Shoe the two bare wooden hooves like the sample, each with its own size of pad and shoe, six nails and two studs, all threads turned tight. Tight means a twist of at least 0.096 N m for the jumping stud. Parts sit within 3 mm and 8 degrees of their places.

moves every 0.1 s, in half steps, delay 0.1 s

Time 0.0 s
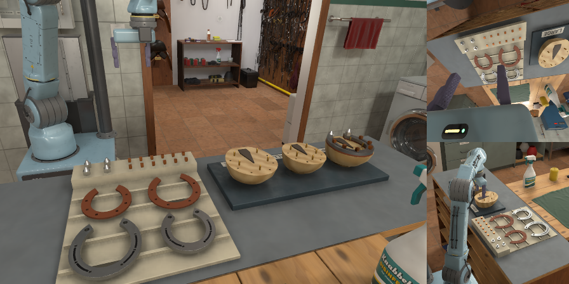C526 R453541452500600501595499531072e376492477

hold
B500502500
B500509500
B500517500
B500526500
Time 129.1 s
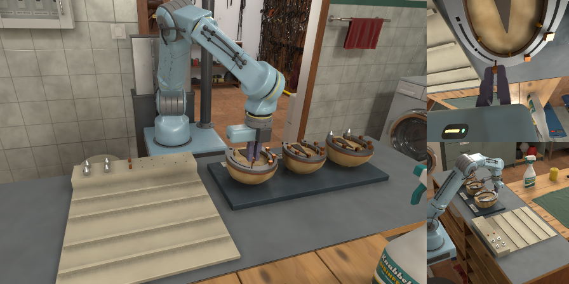C526 R530593412500600500595500532008e474511463

R500512500
hold
hold
R500500500500500500510
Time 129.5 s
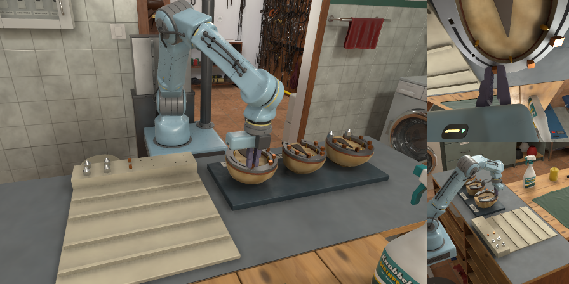C526 R530596412500600500595500532008e474512462

R500500500500500500508
hold
hold
hold
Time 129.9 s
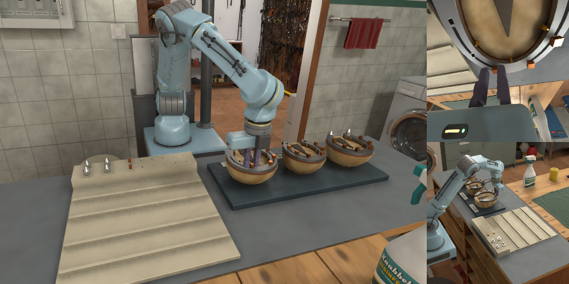C526 R530596412500600500595500532016e474512462

R502496500
R502492502
R502480502
R496472502500500500504
R472480505
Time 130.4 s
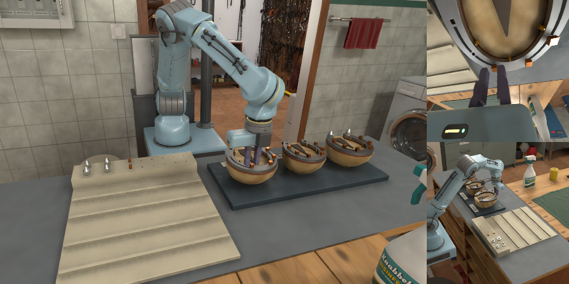C526 R530592413500600500595500532016e474511464

R444494511
R421498518
R407500523
R401504523
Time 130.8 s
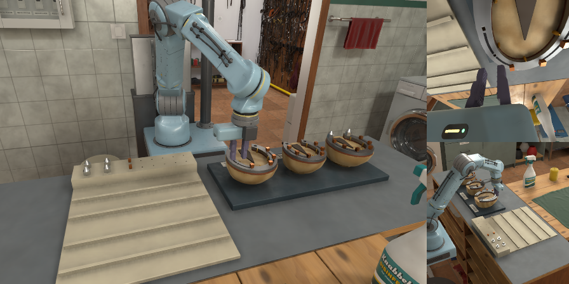C526 R516591415500600500595500531020e465505471

R399510521
R401514521
R401516523e456484532
R401518523
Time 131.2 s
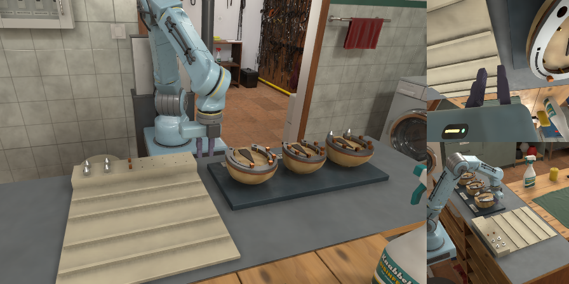C526 R494593420500600500595500531020e455500479

R401518521
R403518521
R399518523
R399518523
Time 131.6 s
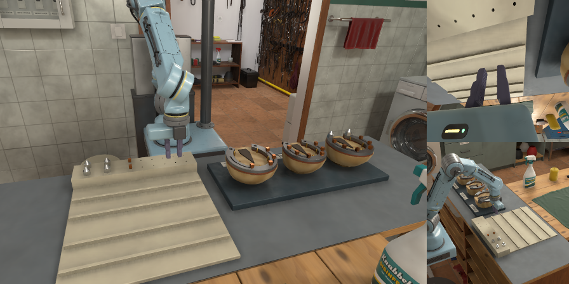C526 R472597425500600500595500531020e447497486

R403518523
R403518521
R411518518
R439520515
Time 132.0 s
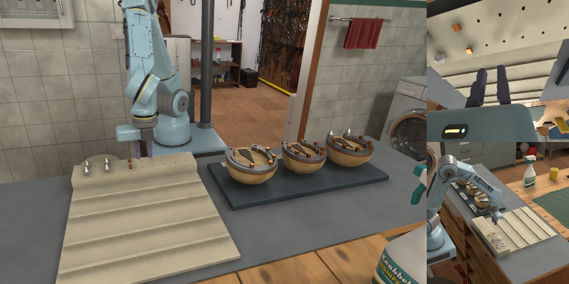C526 R451601429500600500595500531020e440497489

R468520508
R486514503
R494508502
R498504500
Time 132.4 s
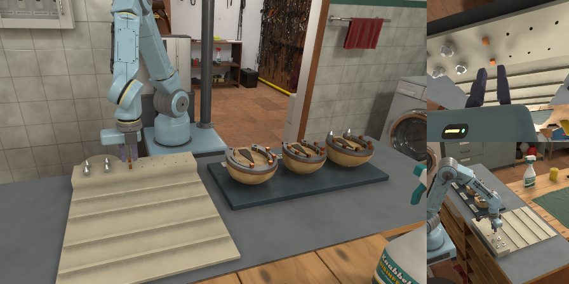C526 R444605431500600500595500531020e438498489

hold
hold
hold
hold
R500512500
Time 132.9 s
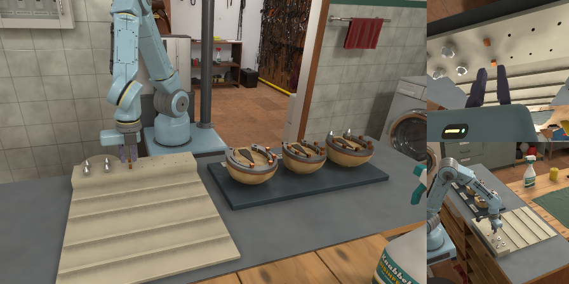C526 R444605430500600500595500531020e438498488

R502522500
R500524500
R498518500500498500480e487508489
R496510500
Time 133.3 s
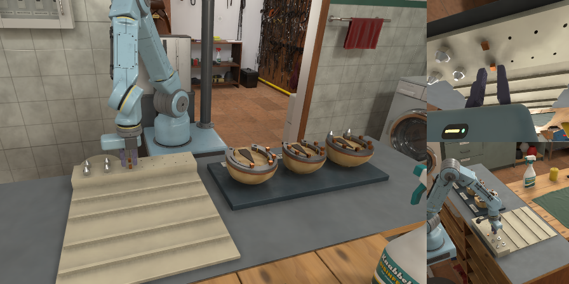C526 R444610431500600500595500531020e436499485

R496504498
R498500498
hold
hold
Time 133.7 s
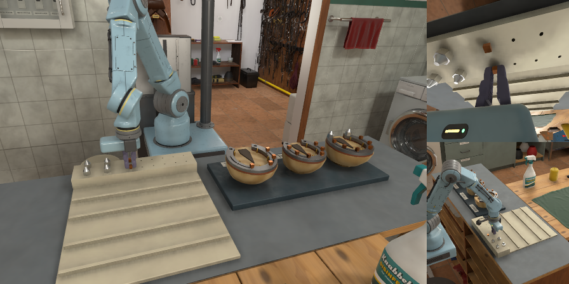C526 R443610430500600500595500532008e435500485

hold
R500476500
R500448500
R506424500
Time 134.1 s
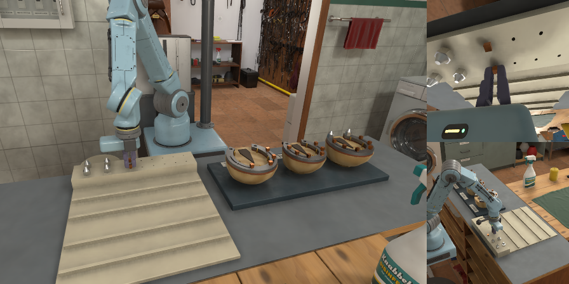C526 R443607430500600500595500532008e437498489

R516416497500502500500
R546430492
R575454486
R593474483
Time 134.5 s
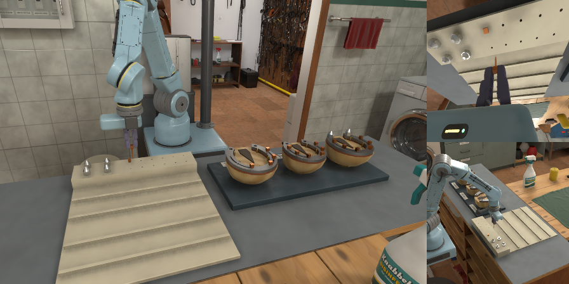C526 R450591429500600500595500531008e445494496

R595484483
R599488481
R601488481e517508469
R599488481e516510467
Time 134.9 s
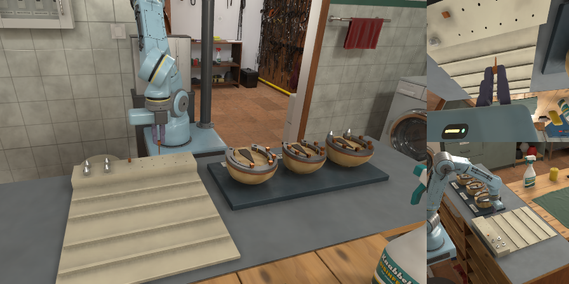C526 R472587426500600500595500531008e450495491

R599488481e522512465
R597488483e526514463
R597486483
R599488481
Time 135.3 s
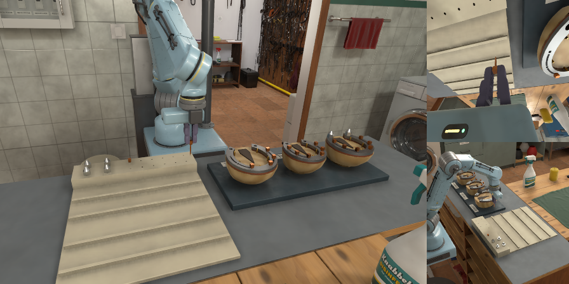C526 R493584422500600500595500531008e456498483

R599490481
R593494483
R585498486
R560510489
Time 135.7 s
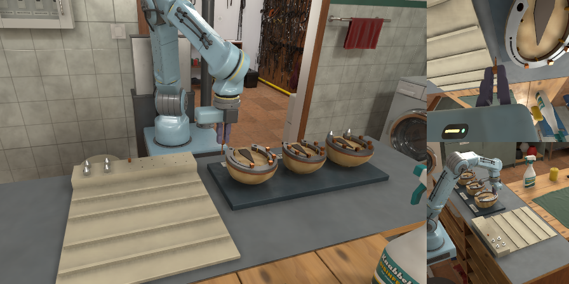C526 R515582418500600500595500532008e465503473

R528520495
R508516498
R502510500
R502504500
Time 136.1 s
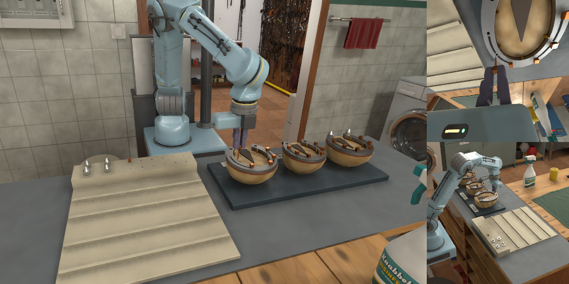C526 R521585417500600500595500531008e467505471

hold
hold
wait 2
R500502502
R500504504
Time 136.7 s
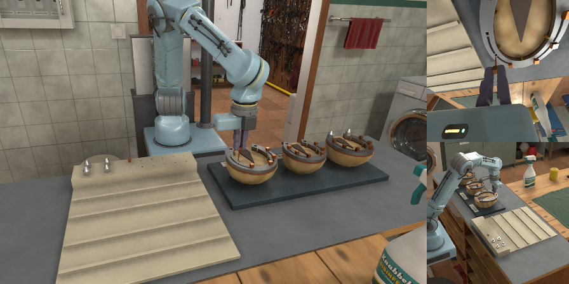C526 R521586417500600500595500531008e467505470

R500506502
R500508498
R500510496
R500514500
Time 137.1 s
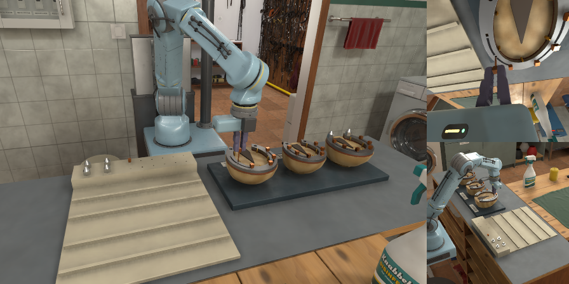C526 R521587417500600500595500531008e467505470

R500526502
R500536500e497512482
R500536500
R500524500
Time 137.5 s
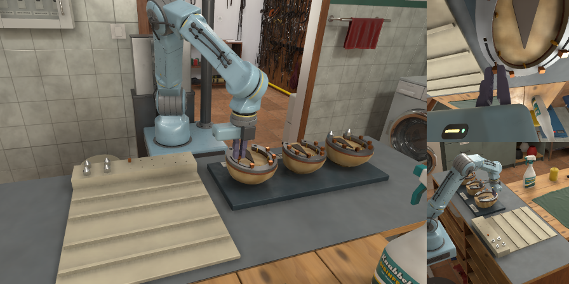C526 R521594417500600500595500531008e467507467

R500512502
R500504500
hold
hold
R500500500500500500510
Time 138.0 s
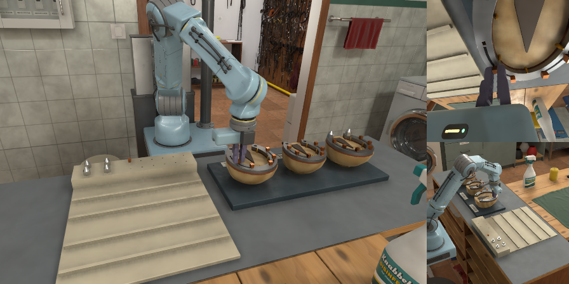C526 R521596417500600500595500531008e467508466

R500500500500500500508
hold
hold
R502498500
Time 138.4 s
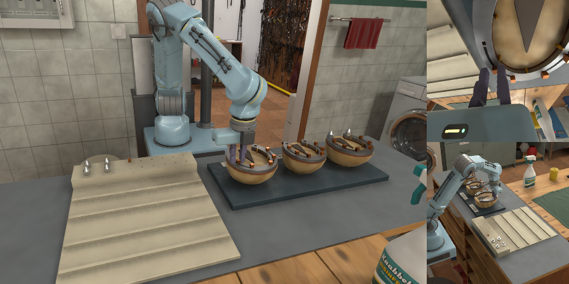C526 R521596417500600500595500531016e467508466

R502496500
R502486502
R502474502
R488474505500500500504
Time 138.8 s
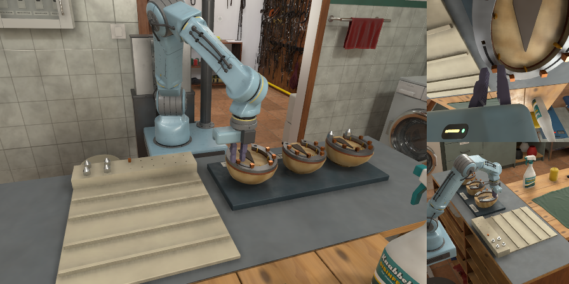C526 R521593418500600500595500531016e468507468

R462486510
R435498517
R415504524
R409506526
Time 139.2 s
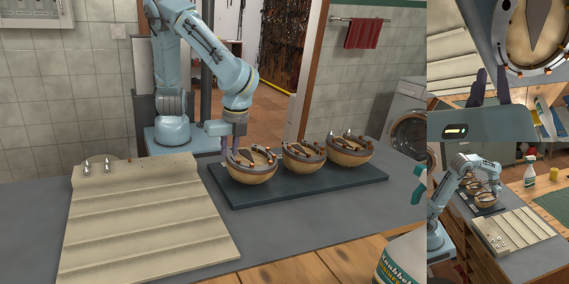C526 R511591420500600500595500531020e461502475

R405510529
R405514529
R405516527
R405518527e464486536
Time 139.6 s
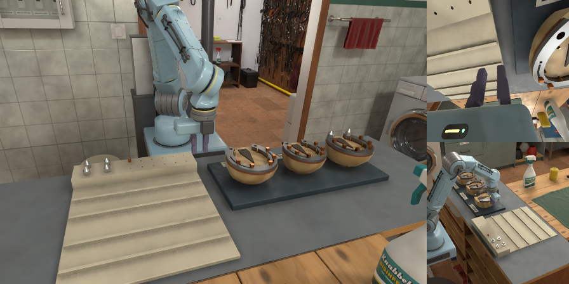C526 R491594426500600500595500531020e453497484

R405518527
R405516529
R407516529
R407516527
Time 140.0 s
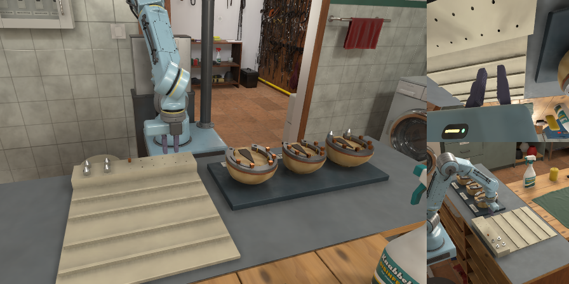C526 R470598432500600500595500531020e447495492

R407518527
R409516526
R409516526
R431516519
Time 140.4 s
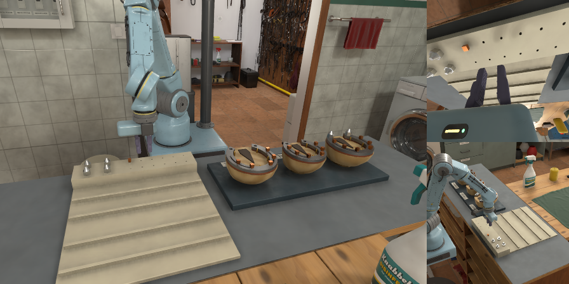C526 R449601438500600500595500531020e441494496

R461518512
R482518507
R492512502
R496504500
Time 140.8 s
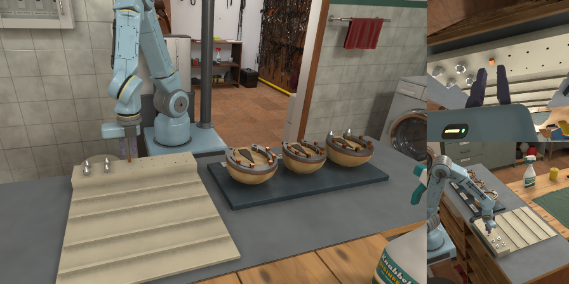C526 R441605440500600500595500531020e438495496

hold
hold
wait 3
R500512500
R500524500
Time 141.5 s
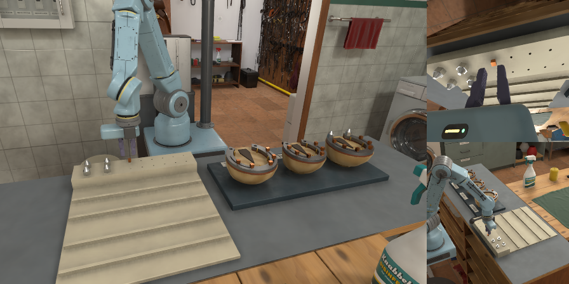C526 R441606440500600500595500531020e438495495

R500524500
R500518500500500500480
R496510498
R494504498
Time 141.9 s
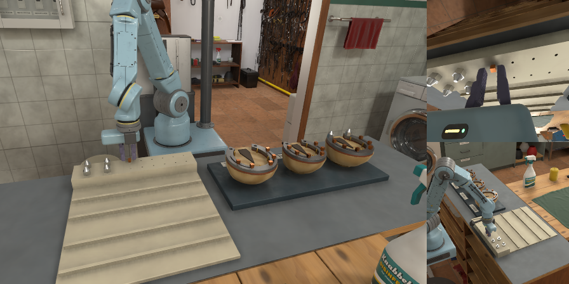C526 R440610440500600500595500531014e436497492

hold
hold
hold
R500476500
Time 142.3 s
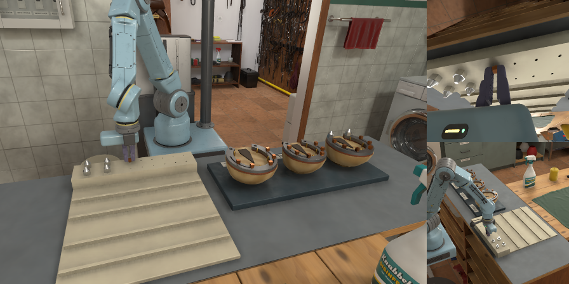C526 R440610440500600500595500531008e436497492

R500450500
R504426500
R514416495
R544428492
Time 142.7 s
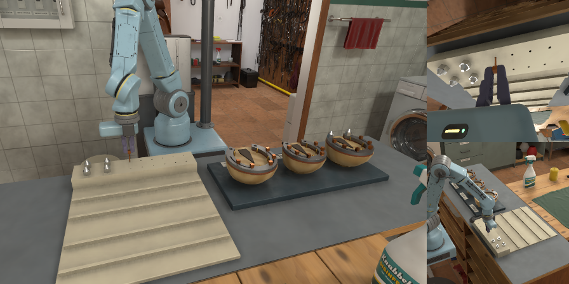C526 R440598440500600500595500531008e443492502

R574452488e531492519
R591472484
R593484483
R599488481
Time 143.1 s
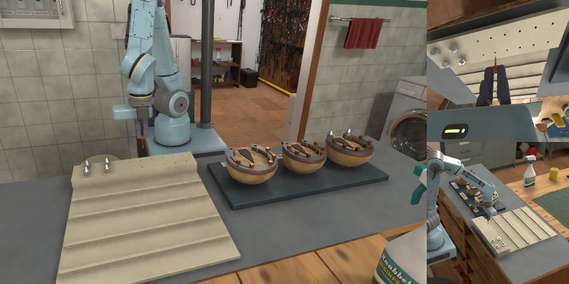C526 R457588437500600500595500531008e449491503

R599488483
R597488481
R599488481
R599488483
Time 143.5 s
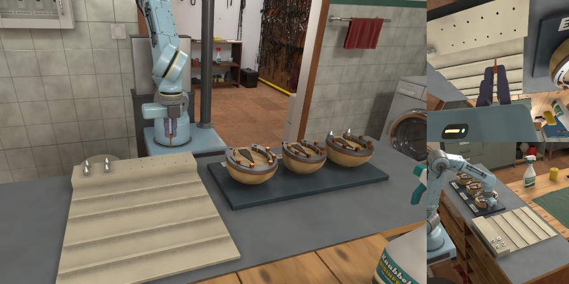C526 R479586433500600500595500531008e452493496

R597488483e512514457
R597488483e516516451
R597488483e524518451
R595492483e530520451
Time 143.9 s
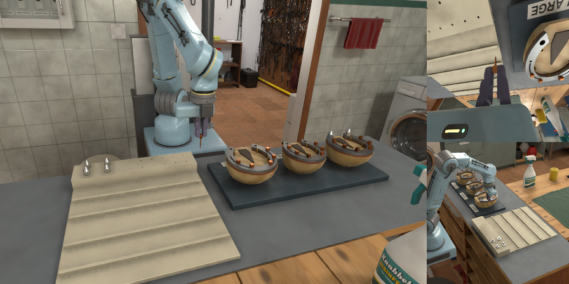C526 R500583430500600500595500531008e457496486

R587498484e530522453
R558510489
R528520497
R508516498
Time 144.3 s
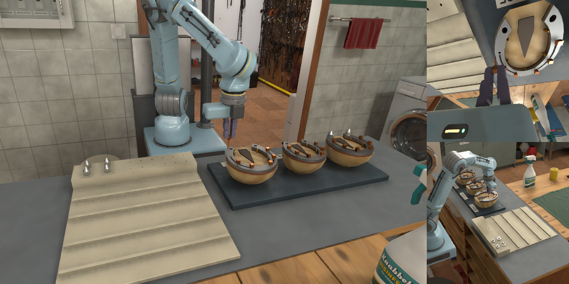C526 R516584428500600500595500531008e462500478

R502508500
R500504500
R500502500
hold
